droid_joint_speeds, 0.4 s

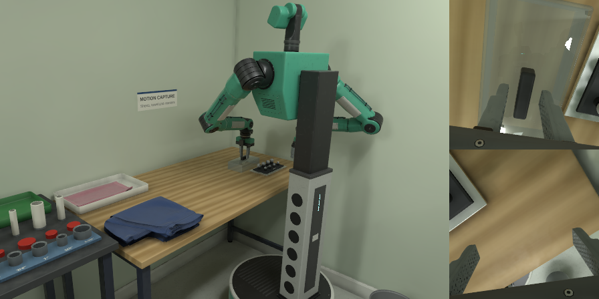R joints -46 31 6 132 21 -77 31, 227 -376 96, 15 -4 -99, -25 -97 0, 110. L joints 49 0 -88 75 49 -82 0, 467 -126 73, 0 0 -100, -97 -22 0, 37. Torso joints 851. Base. Camera -1026 1310 702, 73 -62 -27, -64 -77 3

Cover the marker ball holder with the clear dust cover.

[0.00, 0.00, 0.00, 0.00, 0.00, 0.00, 0.00, 0.00, -0.01, -0.01, -0.01, -0.03, -0.01, 0.02, -0.01, 0.67, 0.000, 0.000, 0.000, 0.000]
